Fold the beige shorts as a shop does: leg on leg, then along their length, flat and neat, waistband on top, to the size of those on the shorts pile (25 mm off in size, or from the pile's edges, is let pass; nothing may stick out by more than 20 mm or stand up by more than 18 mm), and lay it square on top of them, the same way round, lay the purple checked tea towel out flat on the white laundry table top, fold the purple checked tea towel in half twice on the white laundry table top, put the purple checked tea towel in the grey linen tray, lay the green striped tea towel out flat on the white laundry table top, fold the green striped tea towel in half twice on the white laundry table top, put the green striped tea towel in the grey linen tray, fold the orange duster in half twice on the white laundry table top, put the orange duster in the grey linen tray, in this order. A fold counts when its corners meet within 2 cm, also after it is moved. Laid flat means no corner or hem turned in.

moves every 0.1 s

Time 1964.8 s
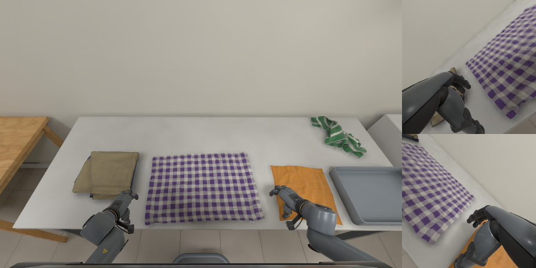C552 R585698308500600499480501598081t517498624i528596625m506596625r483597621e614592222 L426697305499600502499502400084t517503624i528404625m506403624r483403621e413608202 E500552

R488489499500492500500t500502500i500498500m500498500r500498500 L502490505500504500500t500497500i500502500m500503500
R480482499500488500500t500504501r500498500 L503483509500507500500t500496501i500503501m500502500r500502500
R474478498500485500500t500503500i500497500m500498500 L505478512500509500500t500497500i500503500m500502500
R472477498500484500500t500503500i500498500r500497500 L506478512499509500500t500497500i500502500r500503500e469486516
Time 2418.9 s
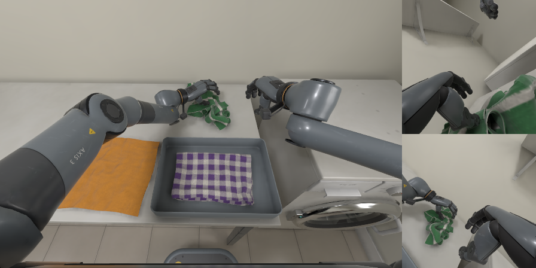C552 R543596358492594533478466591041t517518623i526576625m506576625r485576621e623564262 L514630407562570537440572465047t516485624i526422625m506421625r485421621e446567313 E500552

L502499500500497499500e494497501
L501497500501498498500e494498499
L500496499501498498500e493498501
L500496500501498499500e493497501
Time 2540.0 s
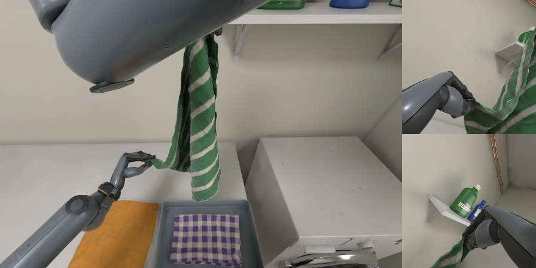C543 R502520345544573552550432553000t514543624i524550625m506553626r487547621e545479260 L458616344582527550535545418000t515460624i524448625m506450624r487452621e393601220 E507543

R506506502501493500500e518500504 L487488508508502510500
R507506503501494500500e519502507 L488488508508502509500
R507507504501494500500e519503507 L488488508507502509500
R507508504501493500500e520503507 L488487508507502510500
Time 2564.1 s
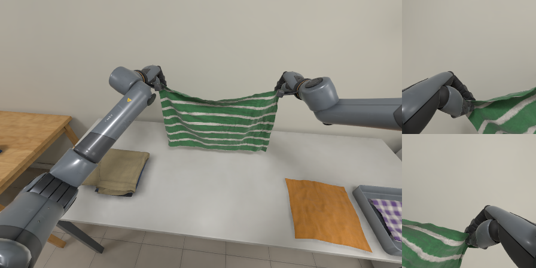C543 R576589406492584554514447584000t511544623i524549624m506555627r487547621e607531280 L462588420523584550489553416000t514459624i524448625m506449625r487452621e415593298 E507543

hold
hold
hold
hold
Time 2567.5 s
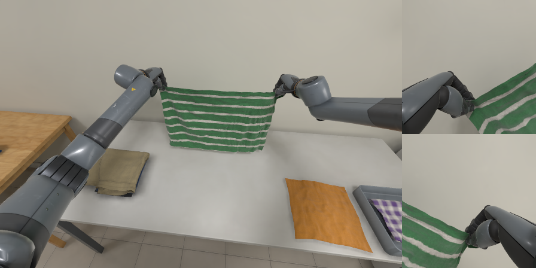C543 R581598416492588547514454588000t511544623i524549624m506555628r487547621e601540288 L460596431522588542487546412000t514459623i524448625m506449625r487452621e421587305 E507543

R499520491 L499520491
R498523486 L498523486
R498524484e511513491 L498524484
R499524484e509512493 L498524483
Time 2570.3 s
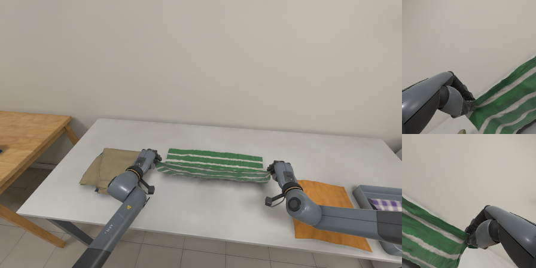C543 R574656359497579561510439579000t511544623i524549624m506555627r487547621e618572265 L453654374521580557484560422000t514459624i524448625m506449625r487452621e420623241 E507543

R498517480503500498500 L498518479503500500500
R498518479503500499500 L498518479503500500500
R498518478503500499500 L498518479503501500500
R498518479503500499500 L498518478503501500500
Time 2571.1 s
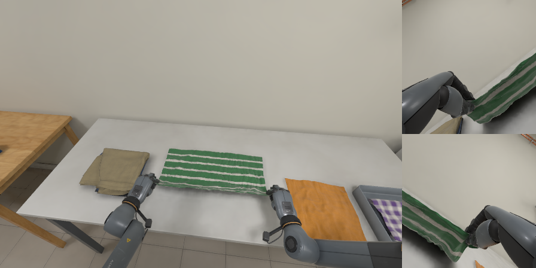C543 R571672340500573569506432573000t511544623i524549624m506555627r487547621e615584260 L451671355521573565483568429000t514459624i524448625m506449625r487452621e430624224 E507543

R498518478504500499500 L498518478505501500500
R497517478506500498500 L497518478506500499500
R498517478507501498500 L497518478507500499500
R498518479508501498500 L498518478508500499500
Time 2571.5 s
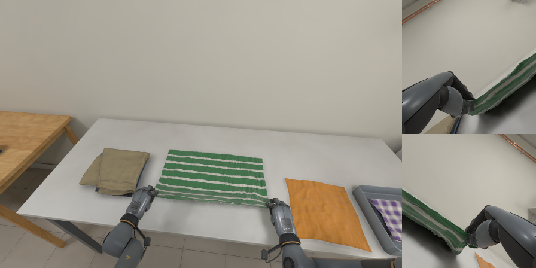C543 R570679330502567574505426567000t511544623i524548624m506555627r487547621e612593257 L450678345522567571483574435000t514459624i524448625m506449625r487452621e434623219 E507543

R498518479508500498500 L498518479508500499500
R497515480507500499500 L498516481507500499500
R498513483506500499500e488516496 L498513483506500500500
R498510487504500499500 L498510487504500500500
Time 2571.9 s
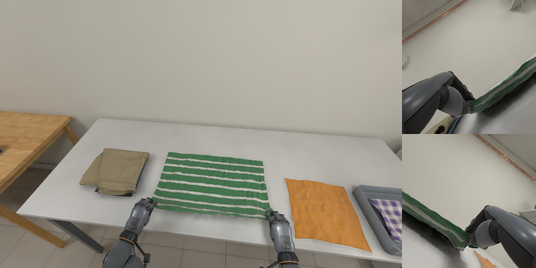C543 R569685323503559581503419559000t511544623i524548624m506555627r487547621e606602254 L449684337522559578484581443000t514459624i524448625m506449625r487452621e436623218 E507543

R499506492503500499500 L499507492503500499500
R500503496 L500504496
hold
hold
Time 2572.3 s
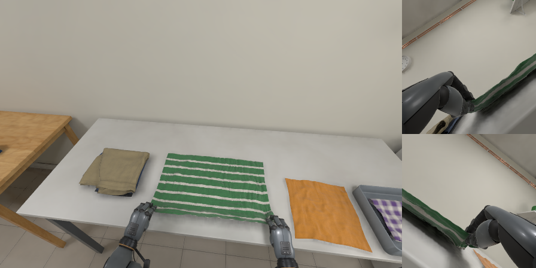C543 R569688320503556583502417555000t511544623i524548624m506555627r487547621e604604253 L449687334522556580485583446000t514459624i524448625m506449625r487452621e437623218 E507543

hold
R500500500
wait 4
R500501498501500500500 L499501498501500500500
R500503496502500500500 L499502496502500500500
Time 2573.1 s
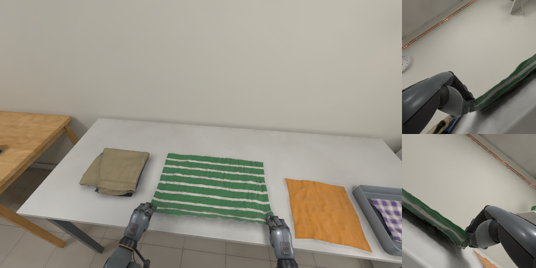C543 R569688319503555584502416555000t511544623i524548624m506555627r487547621e604604253 L449687334522555580485584447000t514459624i524448625m506449625r487452621e437623218 E507543

R499505494504500500500 L500504494503500499500
R499506493505500500500 L500506492505501499500e494501505
R500506492505501499500 L499506491505501499500e492501506
R499506492504501499500 L498505492505500499500e494500506
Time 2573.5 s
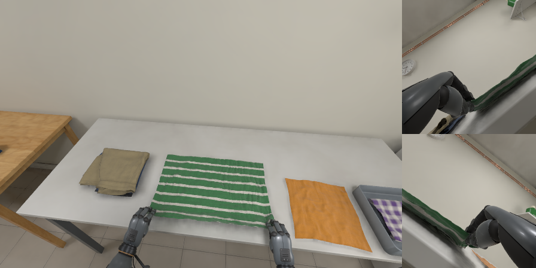C543 R569690316504549587502413549000t511544623i524548624m506555627r487547621e600609251 L448689330524549584486587453000t514459624i524448625m506449625r487452621e435624220 E507543

R499506493504500500500 L499506492505500498500e496501507
R499506492505500500500 L499506491504500499500e496502507
R499505493505500500500 L499505492504500499500
R500504494504500500500 L499504494504500499500
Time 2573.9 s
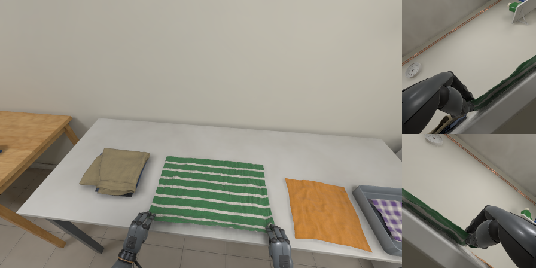C543 R568693313504543590502410543000t511544623i524548624m506555627r487547621e595613249 L448691327524543587488590459000t514459624i524448625m506449625r487452621e434624223 E507543

R500503495 L500504495
R499502497502500499500 L500502497502500500500
L500501498
R500501499
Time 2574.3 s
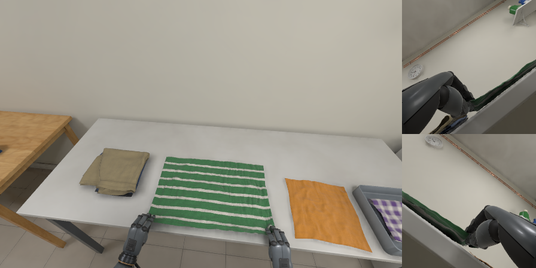C543 R568693312504540591501409540000t511544623i524548624m506555627r487547621e592615248 L448692326524541588488591461000t514459624i524448625m506449625r487452621e434625225 E507543

hold
R500500500
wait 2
R500499500t508523490i499488495m500488494r500502500 L500499501t506476489i499515493m500506496r500499500
R500498501t507512496i500495498m500491496 L500498501t504487496i499508497m500503498r500497500
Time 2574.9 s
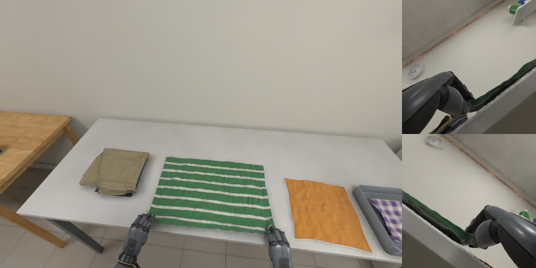C543 R568693312504541591501409541000t511544623i524549624m506555627r487548621e592615248 L448692326524541588488591461000t514459623i524448625m506448625r487452621e434625225 E507543

R500498501t506496500i501507501m500500497r499507500 L500498501t503503500i500496500m500494500r499495499
R500498501t506495500i501506501m500497497r500503500 L500498501t503502500i500498499m500499500
R500497501t507493500i501512501m500500496r499507500 L500497501t503507500i501493499m500494500r499493500
R500497501t506496501i501505500m500497498r500502500 L500497501t502504500i500496499m500499500r500496500
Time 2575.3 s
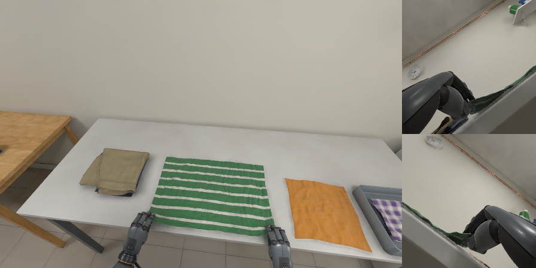C543 R568692313504541591501409541000t517538623i524556625m506554624r487554621e593614248 L448691326524541588488591461002t517462623i524444624m506444625r487445621e434625224 E507543

R501498501t503493500i501507499m500505499r499507500 L500498501t501507500i501493500m500494500r499492500e493499499
R500498501t499497500i500501500m500503501r500503500 L501498501t500502500i500498500m500498500r500497500e491499499
R500497501t498493500i501506500m500509501r499508500 L500498501t499506500i501494500m500493500r499492500e494499499
R500497501t498498500i500501500m500504501r500503500 L500498501t499501500i500499500m500498500r500498500e495499499
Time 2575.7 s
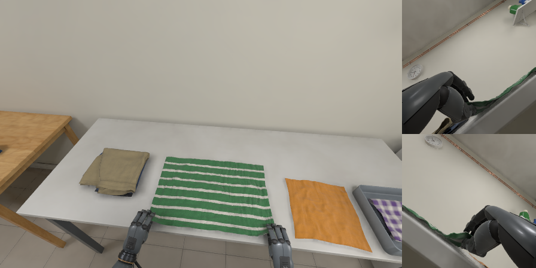C543 R568691313504541591501409541009t518534624i525560625m506558624r486559621e594613248 L448690327524541588488591461010t517467623i525439624m506440625r486440621e431624223 E507543

R500498501t499493500i501506500m500508500r499508500 L500497501t499507500i501494500m500493500r499493500
R500498501t500499500i500501500m500501500r500501500 L501497500t500502500i500499500m500498500r500498500
R500498501t500494500i501506500m500506500r499506500 L500498500t500507500i501494500m500493500r499493500
R500498501t500499500i500501500m500501500r500501500 L500498501t500501500i500499500m500499500r500499500
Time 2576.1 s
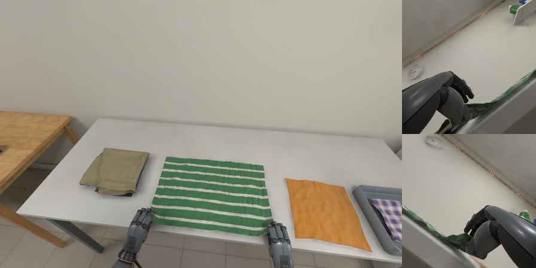C543 R568690314504541591501409540020t517528624i525565625m506565625r486565621e595613249 L448689327524541588488591461022t517473624i525434624m506434625r486433621e430624223 E507543

R500497501t500494500i501506500m500507500r499507500 L500498501t500506500i501494500m500494500r499494500
R500497501t500493500i501507500m500507500r499507500 L500498501t500506500i501494500m500494500r499494500
hold
Lt500504500
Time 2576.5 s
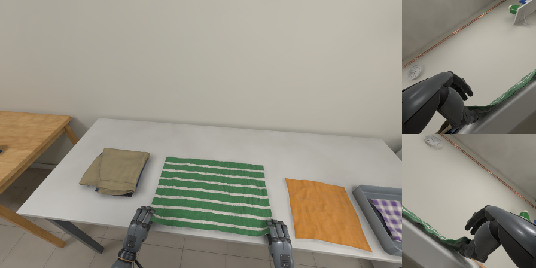C543 R568689314504540591501409540034t517522624i526572625m506572625r485573621e596612249 L448688327524541588488591461034t517478624i526428624m506427625r485427621e430623222 E507543

R500500500
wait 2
R499500498 L500499498
R499500495 L500499495
R499500492 L499500492
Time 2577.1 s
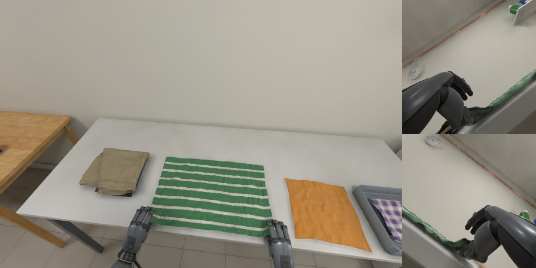C543 R568689313504541591501409541036t517521624i526573625m506573625r485573621e596612249 L448688326524541588488591461036t517480624i526427624m506427625r485427621e430623221 E507543

R499500489 L499500490
R499500488 L499499488
R499500488 L499499488
R499500488 L499500488
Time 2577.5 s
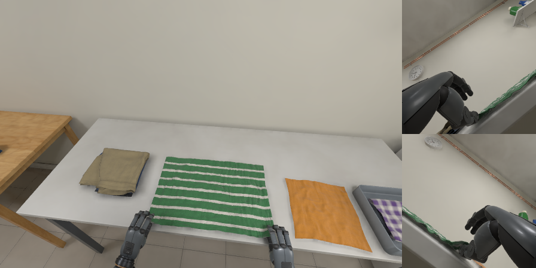C543 R568689309504540591501409540036t517521624i526573625m506573625r485573621e597612247 L448688322524541588488591461036t517480624i526427624m506427625r485427621e430622218 E507543

R499500488 L499500488
R499500488 L499500488
R498500489 L499500488
R498500490 L499500489
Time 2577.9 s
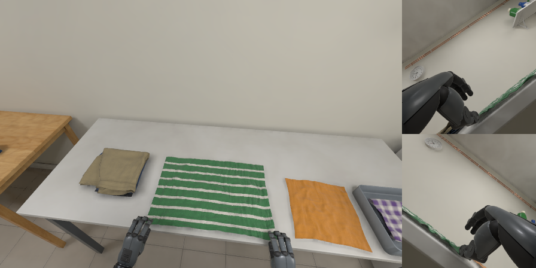C543 R567689303504541591501409541036t517521624i526573625m506573625r485573621e597612245 L447688316524541588488591461036t517480624i526427624m506427625r485427621e430621214 E507543

R499500490 L499500491
R499500492 L499500493
R499500495e500501493 L499500495
hold
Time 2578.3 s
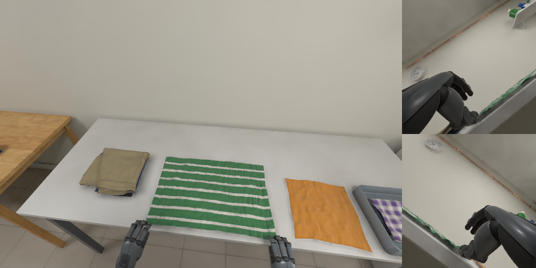C543 R567689299504540591501409540036t517521624i526573625m506573625r485573621e598613242 L447688313524541588488591461036t517480624i526427624m506427625r485427621e430620212 E507543

R500500499 L500500499
hold
hold
R499492500497498500500t500499500m500501500r500501500 L500492501497501500500i500499500m500499500
R498483501494496500500t500498500i500502500m500502500r500502500 L500484503494503501500t500501500i500498500m500498500r500499500
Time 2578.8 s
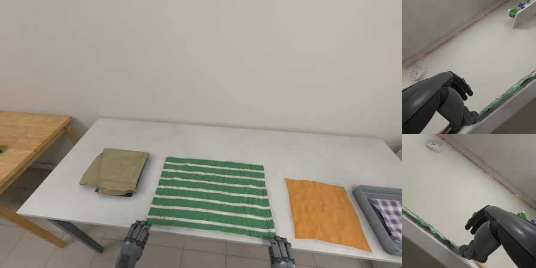C543 R566688299503542591501409542036t517521624i526573625m506573625r485573621e600611242 L447687313525542587488591459036t517480624i526427624m506427625r485427621e429619211 E507543

R496474501490494500500 L500476504491504503500
R493468501488492500500t500498500i500502500m500502500r500502500 L500470505489504504500t500502500i500498500m500498500r500498500
R492468502487491500500 L500470507488505504500
R491472502487490500500t500498500i500501500m500501500r500501500 L500474508488505503500t500502500i500499500r500498500
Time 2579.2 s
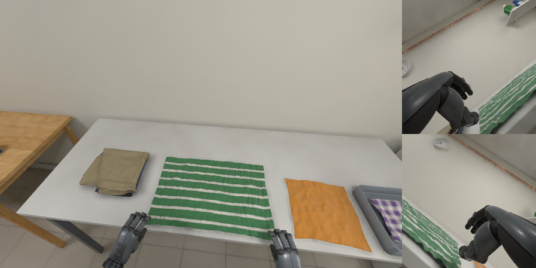C543 R563676300494558582495418557040t517519624i526575625m506575625r485575621e614595246 L447676315528557577480582447040t516481623i526425624m506424625r485425621e422611201 E507543

R489477502489489498500 L501479510489506504500
R487483502491488497500i500501500m500501500r500501500 L501483511491507505500i500499500m500499500
R485486502492487497500 L501486513493508505500
R484487503493487496500t500499500i500501500 L502487515493508505500t500501500r500499500
